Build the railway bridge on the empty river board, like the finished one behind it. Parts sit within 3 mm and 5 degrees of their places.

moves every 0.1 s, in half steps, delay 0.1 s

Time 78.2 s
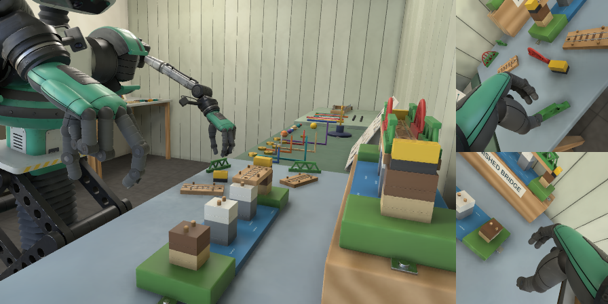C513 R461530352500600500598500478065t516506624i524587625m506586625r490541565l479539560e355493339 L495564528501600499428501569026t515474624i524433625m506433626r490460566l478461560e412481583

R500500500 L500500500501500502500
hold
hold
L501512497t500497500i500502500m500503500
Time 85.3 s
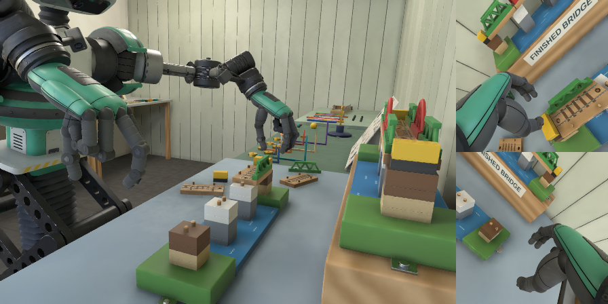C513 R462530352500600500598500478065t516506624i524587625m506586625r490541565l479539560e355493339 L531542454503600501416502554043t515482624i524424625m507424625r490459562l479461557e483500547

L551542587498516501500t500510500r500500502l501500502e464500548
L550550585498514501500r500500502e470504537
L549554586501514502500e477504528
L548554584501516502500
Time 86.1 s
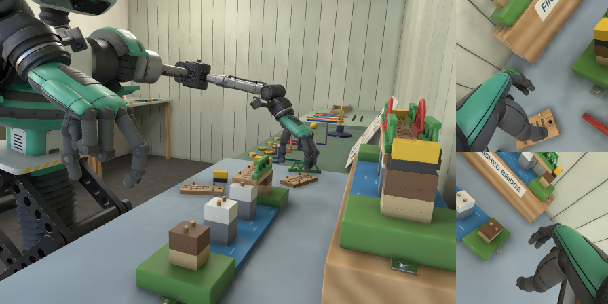C513 R462530352500600500598500478065t516506624i524587625m506586625r490541565l479539560e355494339 L552562490500600500431500572073t515497624i524409625m507410625r490459566l479461559e473501561

L526528543500510500500
L514514522
hold
hold
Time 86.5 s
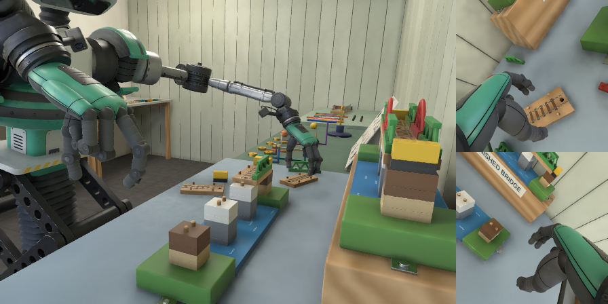C513 R462530352500600500598500478065t516506624i524587625m506586625r490541565l479539560e355494339 L558568500500600499436500577073t515497624i524409625m507410625r490459566l479461559e473504559

hold
L498516501t500496500i500504500m500503500
L498532501i500503500m500502500
L499536498t500491500i500505500m499504500r500500499l500499499
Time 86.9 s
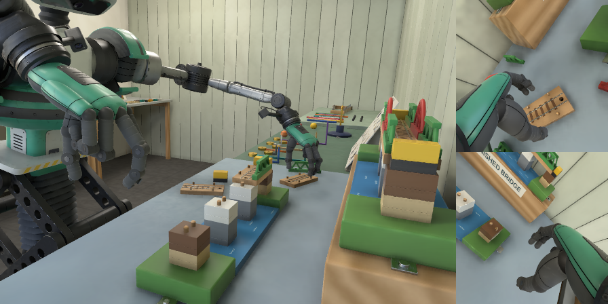C513 R462530352500600500598500478065t516506624i524587625m506586625r490541565l479539560e355494339 L558570500500600500436500577071t515496624i524410625m507410625r490459566l479461559e473504559

L500528500501500502500t500496500i500505500m500504500r500501501l500499500
L500516500t500495500i500506500m500505500l500500501
L500506500t500496500i500506500m500505500r500500501
Li500506500m500505500
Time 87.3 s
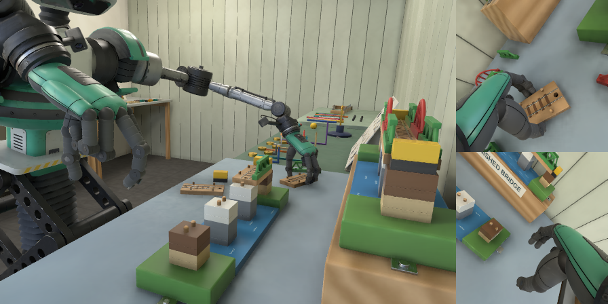C513 R462530352500600500598500478065t516506624i524587625m506586625r490541565l479539560e355494339 L558576500499600500436500577059t515490624i524417625m506415625r490460566l479461559e474506558

Lt500501500i500500501m500505500
Lt500497500i500501500m500501500
Lt500491500i499503500m500501500r500500498l500500498
Lt501485499i499506499m500503499r500500497l501500497
Lm500505499r500500497
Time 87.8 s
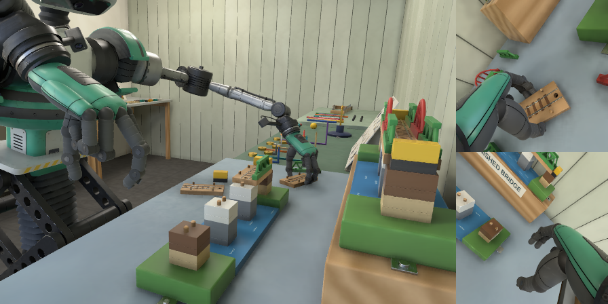C513 R462530352500600500598500478065t516506624i524587625m506586625r490541565l479539560e355494339 L558576500499600500436500577055t515489624i524419625m506418625r490460566l479461560e474506558

Lt501487498i500508499m500507499r500500497l501499497
L499496498r500500497
L498480496r500500497l500500498
L495460493r500500497l500500498
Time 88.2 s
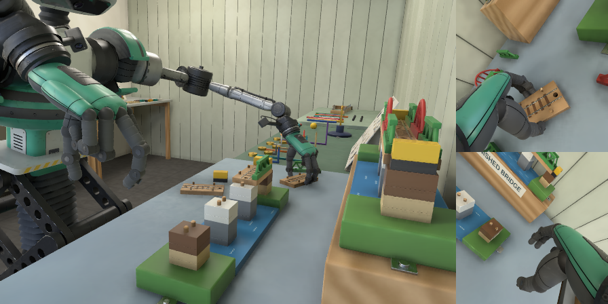C513 R462530352500600500598500478065t516506624i524587625m506586625r490541565l479539560e355494339 L558576500499600500436500577053t515487624i524419625m507419625r490460562l479460556e474506558

L486440478499498498500
L478426459499496498500r500499497l500499498
L467422440500494500500e497470508
L461424432500492500500
